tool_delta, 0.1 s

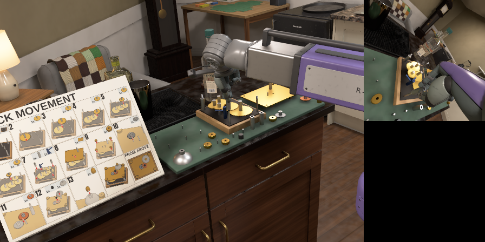R 85 465 1061, 17 98 9, 4 -10 99, 5, tips 14 37 122, 23 55 121, 6 59 123, -8 29 66, -17 31 59. Base. Camera 599, -5 45 89, 99 12 0

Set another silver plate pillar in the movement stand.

R499500500500500500495t501506498i499498500m500497499r500500499l501500501
